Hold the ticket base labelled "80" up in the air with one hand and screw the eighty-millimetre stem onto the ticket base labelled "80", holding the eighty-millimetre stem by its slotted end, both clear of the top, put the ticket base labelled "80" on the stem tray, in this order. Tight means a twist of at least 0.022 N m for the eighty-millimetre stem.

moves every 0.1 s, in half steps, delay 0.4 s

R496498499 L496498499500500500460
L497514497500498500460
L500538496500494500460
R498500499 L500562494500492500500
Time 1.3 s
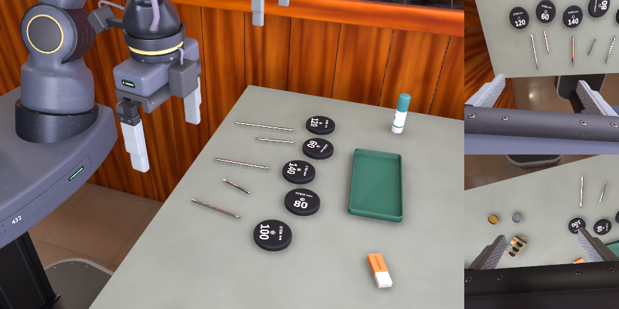C537 R476587370500600500549500587110e401507359 L517581468500600500451500413110e441506479

L499578491501490498500
L499590491501488498460
L499596491500488500462
L500600489500486500500
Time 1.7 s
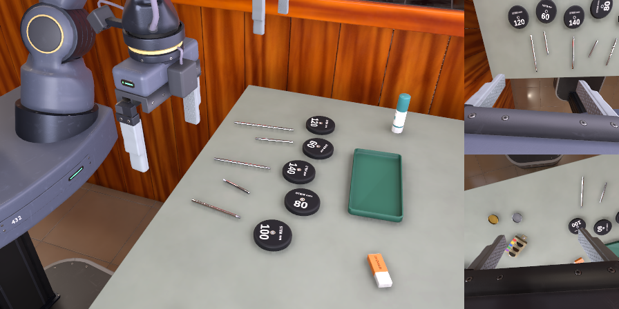C537 R476587369500600500549500587110e401507359 L518586468499600500454500411106e443506479

L502598490501486498500
L500598489499486497500
L500596489499488497500
L499584491500488500500
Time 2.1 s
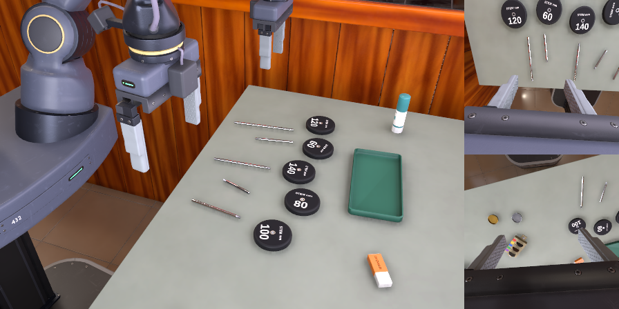C537 R476587369500600500549500587110e401507359 L518607466499600500462500408070e450509478

L501574492500490500500
L501564492501492498500
L498550495501494498500
L497532497500496500500
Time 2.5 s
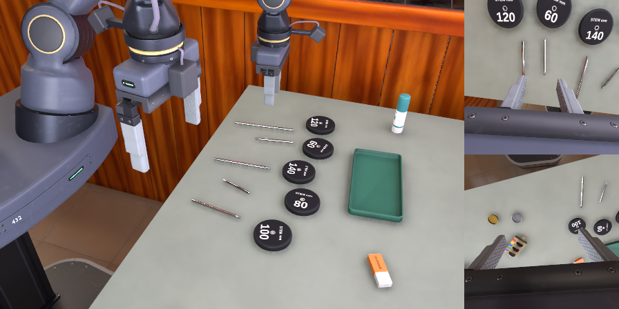C537 R476587370500600500549500587110e401507359 L519629464500600500471500404046e461515476

hold
L498500499
hold
hold
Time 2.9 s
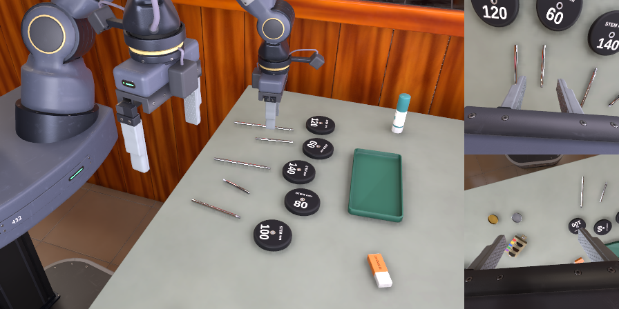C537 R476587369500600500549500587110e401507359 L519642462500600500477500403046e470521473

hold
hold
L496496499
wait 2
L498500499501498498476
L496516499
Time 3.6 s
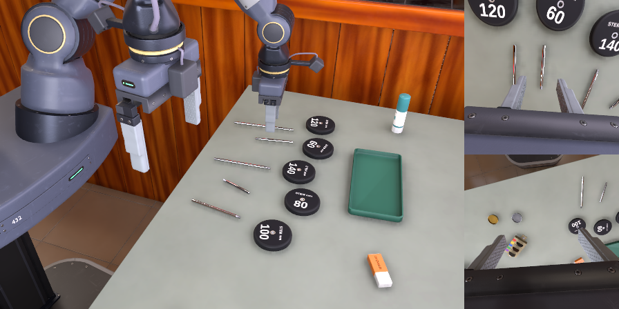C537 R476587369500600500549500587110e401507359 L519643462500600500477500403046e471522473

L496536499500498500500
L496544500500496500500
L497542501
L496532499
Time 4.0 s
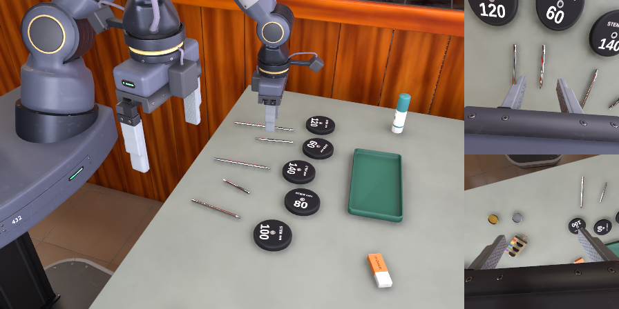C537 R476587370500600500549500587110e401507359 L519643462500600500478500403046e471522473

L496522499
L498510499
L498502499
hold
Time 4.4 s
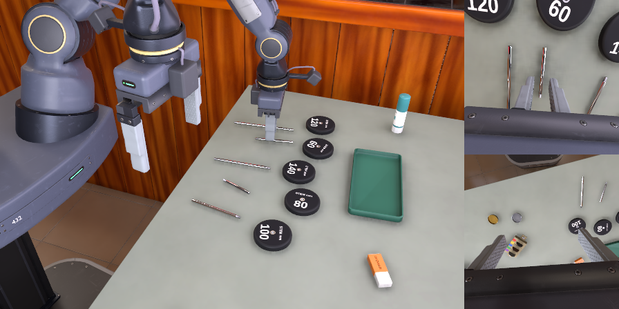C537 R476587370500600500549500587110e401507359 L519651462500600500480501402022e476527472

hold
R498498499 L498498499500500500478
L498496499
hold
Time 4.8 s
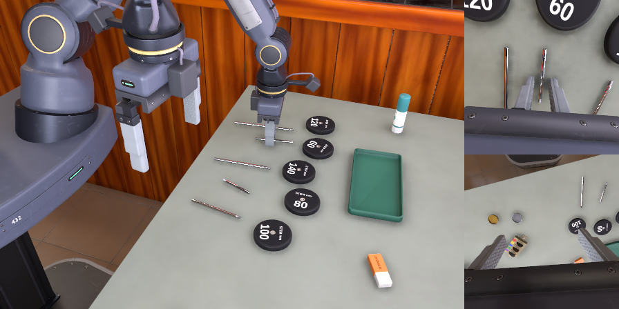C537 R476587369500600500549500587110e401507359 L519654462500600500480500402022e478529471

hold
hold
hold
hold
hold
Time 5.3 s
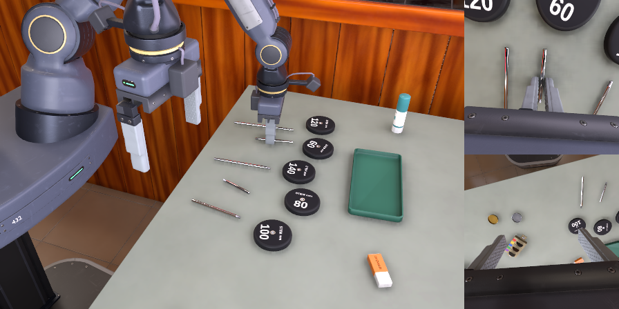C537 R476587370500600500549500587110e401507359 L519654462500600500480500402005e478529471

R499506502506500496460 L498476499498502499500
R502512505512500492460 L498456495496506499500
R504512506513502490460 L494448487493518497500
R506512507513502490460 L493454480489530496500
R506514507513500490460 L491458475485534494500
R505514509514500493460 L489464468485536494500
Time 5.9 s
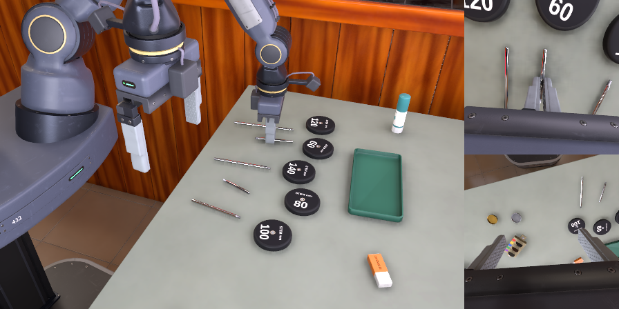C537 R476588370501600501549498587110e401507358 L519652462500600500479500402004e477528472

R503512508514500493466 L488470461485536494500
R505514509513500490500 L486474455485534494500
R505512509513500490500 L484478455485534494500
R505512509513500490500 L484480455485536494500
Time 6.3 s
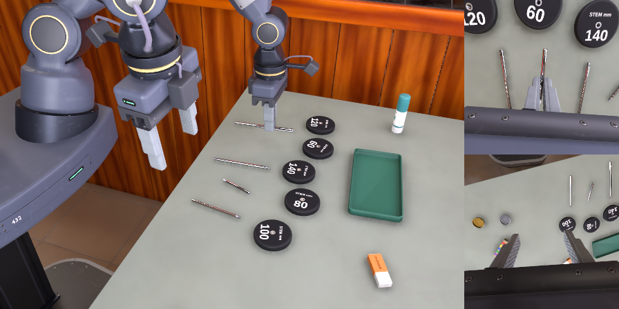C537 R478591371508599511549487586060e400506355 L518643458503600492461493408004e470522477

R505512509514500491500 L484482455487536495500
R505512509514500491500 L483482452485536494500
R505510509512502492500 L483482452485534494500
R504510510512502492500 L482482454485534494500
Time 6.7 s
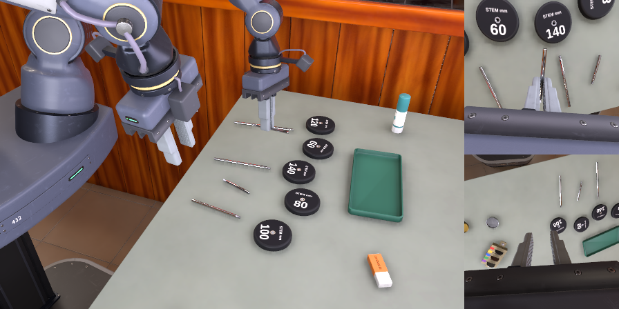C537 R479594373514597521548475584026e399507352 L515637449504598480438487423004e466520482

R506510511514500491500 L482482454485534494500
R507510509514500491500 L482482454485536494500
R504510510513500490500 L482482454487536495500
R504508510513500490500 L481482456486534497500
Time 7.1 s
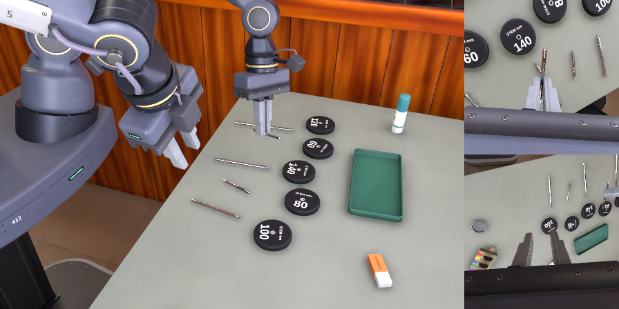C537 R481597375520593530546464581026e399508349 L512634439501595469419483444004e465521485

R506508511513500490500 L479482455484534496500
R507510509512502492500 L482482454485536494500
R506510511514502493500 L481482456485534494500
R506508511514500491500 L481480456485534494500
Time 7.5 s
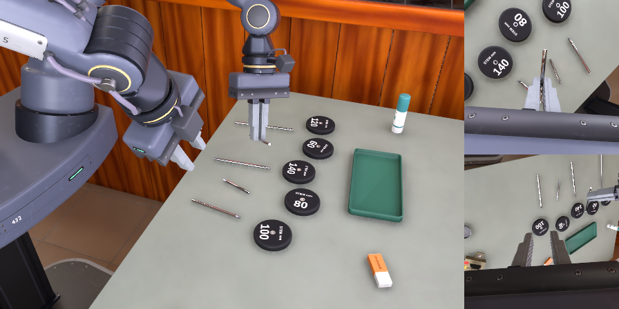C537 R483600378526589539544454577026e400509345 L509630429496592460407482469004e465523487

R506508511513500490500 L479480455485536494500
R506508511512500492500 L481482456485534494500
R506506513514500493500 L481482456485534494500e524528505
R506506511514500491500 L481482456485536494500
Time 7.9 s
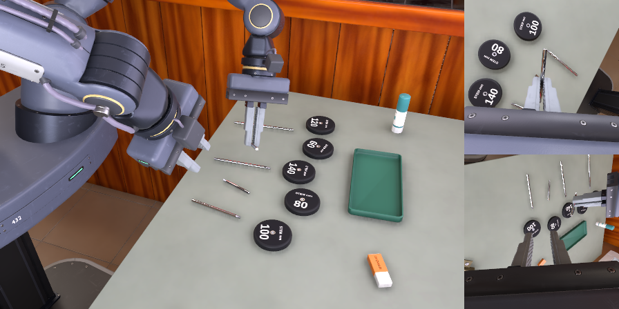C537 R485602380531583547541444572026e401511340 L505626420487587453401484496004e468526489

R506508513513500490500 L480482458485534494500
R506506511513502490500 L480482458485534494500
R506506511513502490500 L480482459487534495500
R504506510512500492500 L481484462487532495500
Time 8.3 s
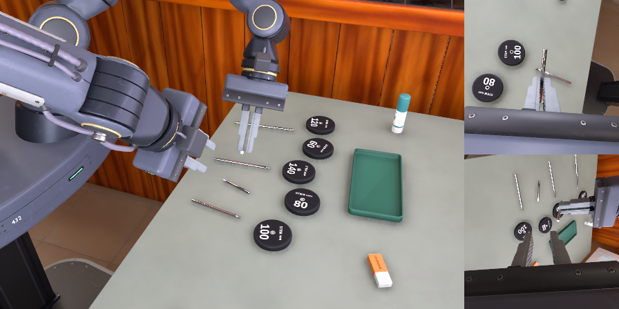C537 R487604383536576554537435566026e403515335 L502623410478582448403489524004e472530490

R501502507509500495500 L488488476491520496500
L495494491
hold
hold
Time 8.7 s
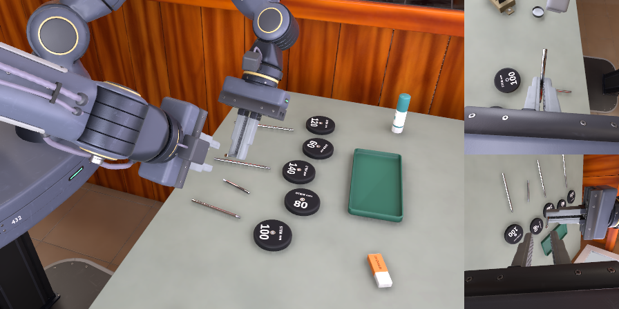C537 R489605386542567561533426559026e405520328 L498619401467578447413497549004e477535488

hold
hold
hold
R496498499
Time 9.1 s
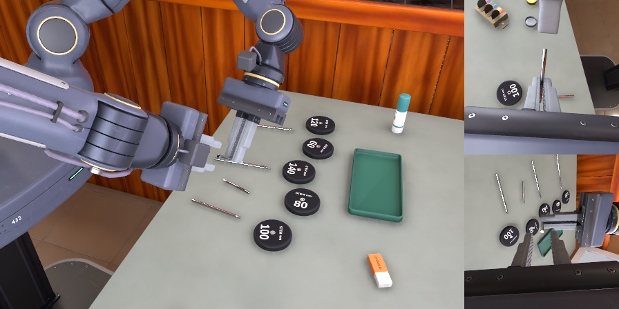C537 R489606387543564563531423556026e405522325 L497618398464576446417500556004e479537487

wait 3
R504508510500500500496
R511516520
R514522525
R513520522
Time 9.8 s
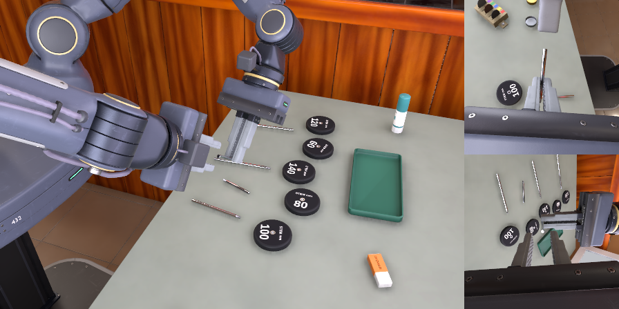C537 R489606386543564563531423556026e405522325 L497618398464576446417500556004e479537487

R510516519
R507512516
hold
R499500502
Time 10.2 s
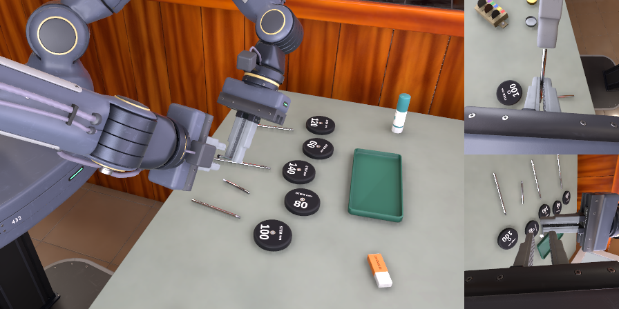C537 R491609390543564563531423556022e409524326 L497618398464576446417500556004e479537487

R498500499498500499478
hold
R496498499500500500500
hold
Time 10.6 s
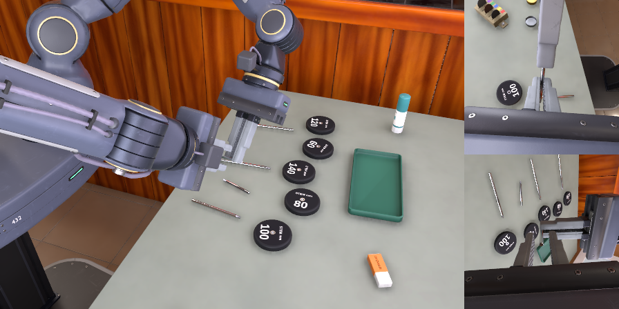C537 R494612393543564563531423556022e413526327 L497618398464576446417500556004e479537487

R497498501
hold
hold
hold
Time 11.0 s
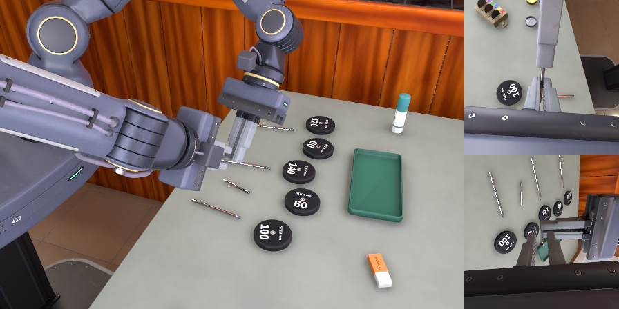C537 R494612393543564563531424557009e413526327 L497618398464576446417500556004e479537487

L496500499500500500517
hold
hold
L498498499
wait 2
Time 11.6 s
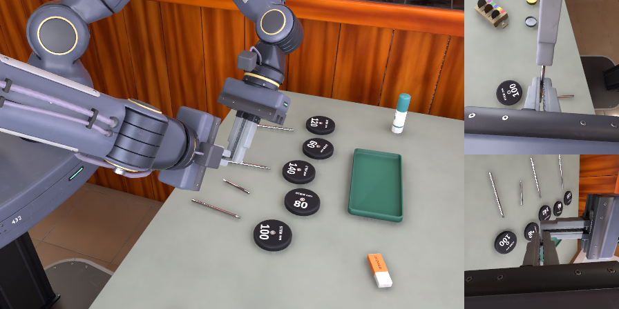C537 R494612393543564563532424556004e413526327 L497618398464576446417500556004e479537487

R492494493498498499500 L502492505500496500500
R486484481492494499500 L508482512500488500500
R480478475484490496500 L517480516498478499500
R480478475479484494500 L523488518496468499500
R481480473475480492500 L526502515494462498500
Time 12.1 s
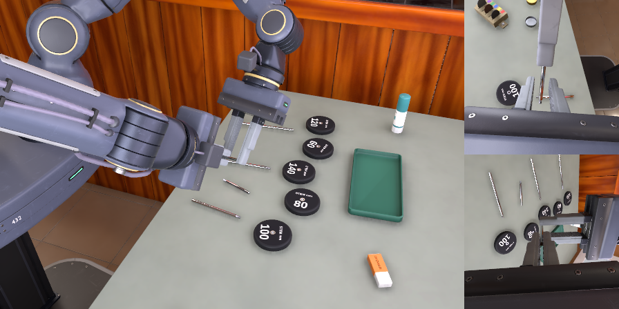C537 R494612393543564563531424556004e413526327 L497618398464576446417500556021e479537487

R481480471471476493500 L525512512494460500500
R481482471473476493500 L522516509496462500500
R481484471474476494500 L523520507496462499500
R480484470474476496500 L523522507496462499540
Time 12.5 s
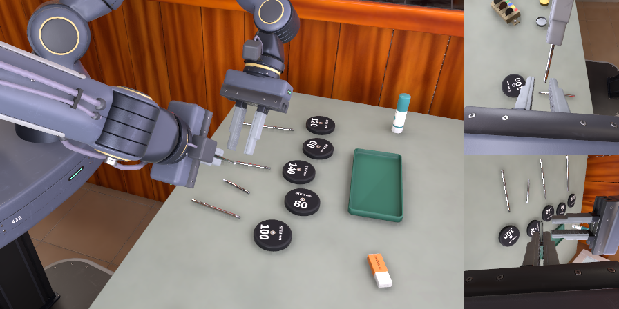C537 R490609389541569560525429566004e408521330 L501615401473576441410501543021e474534491

R480484470474476496500 L523522507494462498540
R479486468475476497500 L522522509494462498540
R479488468475474497500 L520522508496462499540
R479488466477474499500 L520522508496462499540
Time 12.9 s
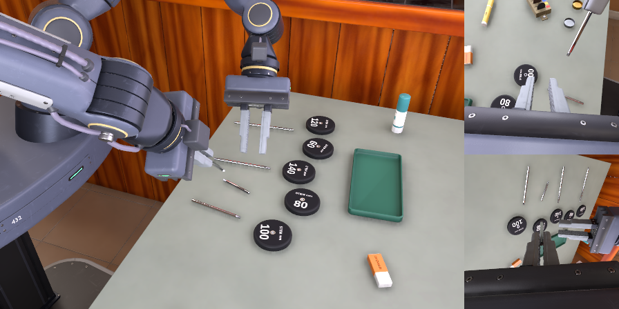C537 R487605383535579551508443582004e403515335 L506619403492573432401503515021e471532495

R479488466477472499500 L522520509494462500540
R479490466477472499500 L522522511494462500500
R480490468478472500500 L522522511496462499500
R479490466478472502500 L522522511496462499500
